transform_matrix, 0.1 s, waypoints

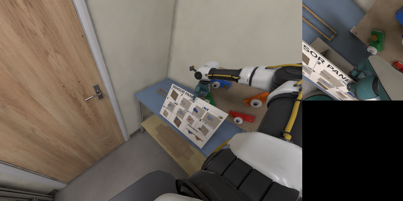R 376 -574 1080, -11 49 -86, 22 -84 -50, 0, tips 14 40 124, 23 53 125, 6 52 125, -10 43 56, -22 42 51. Base. Head -30 42. Camera 64 -49 1544, 64 -37 -67, -50 -87 0
matrix: 0.970 0.216 -0.107 0.376 0.241 -0.836 0.494 -0.574 0.017 -0.505 -0.863 1.080; gripper: 0.000; thumb: 0.014 0.040 0.124; index: 0.023 0.053 0.125; middle: 0.006 0.052 0.125; ring: -0.010 0.043 0.056; little: -0.022 0.042 0.051
base: 0.000 0.000 0.000
head: -0.521 0.732

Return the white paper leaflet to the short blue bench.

matrix: 0.970 0.217 -0.107 0.378 0.241 -0.836 0.494 -0.582 0.018 -0.505 -0.863 1.078; gripper: 0.001; thumb: 0.015 0.074 0.105; index: 0.021 0.041 0.119; middle: 0.005 0.033 0.114
base: 0.000 0.000 -0.001
head: -0.505 0.732
